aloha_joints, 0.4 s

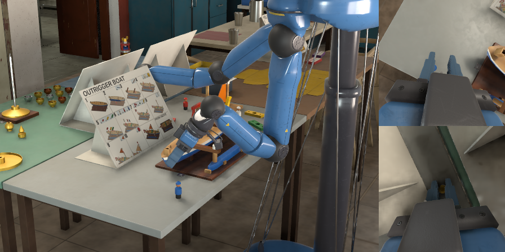R joints 4 42 51 26 -78 -61, 733 -166 20, 29 41 -86, 82 -58 0, 17. L joints 45 -1 134 25 -105 -33, 411 420 122, 57 0 -82, 0 -100 -1, 30. Torso joints 614. Base. Camera 26 2173 901, 17 -92 -35, -98 -18 0
[0.787, -0.017, 2.345, 0.430, -1.841, -0.572, 0.32, 0.072, 0.736, 0.885, 0.457, -1.355, -1.067, 0.18, 0.614, 0.000, 0.000, 0.000]

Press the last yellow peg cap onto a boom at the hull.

[0.787, -0.017, 2.344, 0.430, -1.840, -0.572, 0.32, 0.069, 0.731, 1.069, 0.436, -1.500, -0.960, 0.08, 0.614, 0.000, 0.000, 0.000]
